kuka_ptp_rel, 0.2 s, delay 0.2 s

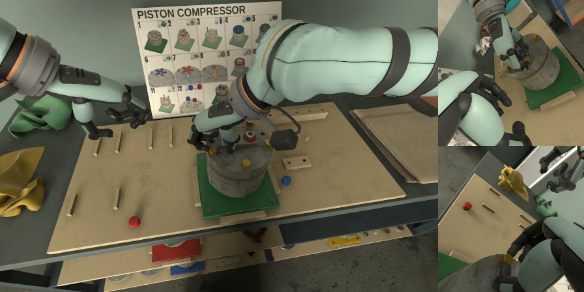R joints 106 57 -73 118 114 -61 24, 433 6 164, 0 0 -100, 20 98 0, 5, tips 15 25 90, 16 49 92, 5 36 62. L joints 90 84 -47 127 130 -76 27, 427 145 223, 0 0 -100, -44 90 0, 15, tips 14 -20 91, 14 -58 91, 5 -37 62. Torso joints 154. Base. Head -1 37. Camera 208 0 459, 62 -1 -78, -2 -100 1

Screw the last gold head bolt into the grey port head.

R: PTP_REL {A1 8.38, A2 -2.78, A3 -6.67, A4 4.32, A5 -8.90, A6 -10.25, A7 38.98}
R: GRIP(0.0)
R: SET_index({index_x 0.3, index_y -1.2, index_z 0.7})
R: SET_middle({middle_x 0.0, middle_y 0.1, middle_z -2.7})
L: PTP_REL {A1 0.00, A2 -0.08, A3 -0.04, A4 -0.10, A5 -0.02, A6 -0.03, A7 -0.02}
L: GRIP(14.8)
